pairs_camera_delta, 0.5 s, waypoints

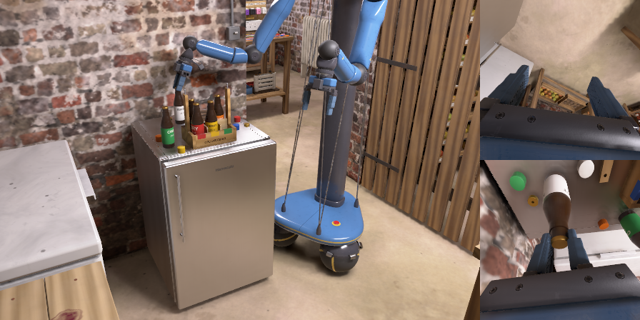R -311 -361 2068, -32 92 23, 53 37 -76, 27. L 297 -194 1598, -15 96 23, 79 26 -56, 94. Base. Camera 1626, -1 -90 -44

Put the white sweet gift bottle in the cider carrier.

R: position x=+49 y=-58 z=-95 rotation rx=+0.2 ry=-1.5 rz=-0.6 grip=-26 | L: position x=+1 y=+0 z=+0 | base forward=+0 left=+0 turn_left=+0.0
